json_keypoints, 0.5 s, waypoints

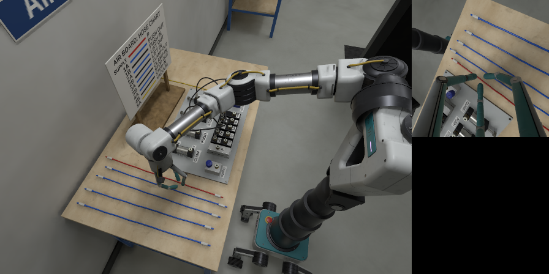R 550 100 972, -31 -1 -95, 95 0 -31, 20, tips 0 -16 199, 14 8 200, -14 8 199. Base. Camera 330 417 1841, 18 -53 -83, -95 -31 -1
{"arm": {"points": [586.5, 100.9, 1086.4, 530.7, 100.3, 978.4, 568.3, 100.2, 966.2], "thumb": [0.0, -16.3, 199.4], "index": [14.0, 7.7, 199.6], "middle": [-14.1, 8.1, 199.4]}, "base": [0.0, 0.0, 0.000]}

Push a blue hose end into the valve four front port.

{"arm": {"points": [565.3, 100.5, 1035.5, 509.5, 100.2, 927.4, 547.1, 100.1, 915.2], "thumb": [0.0, -16.5, 199.8], "index": [14.3, 7.7, 199.7], "middle": [-14.0, 8.3, 199.9]}, "base": [0.0, 0.1, 0.000]}
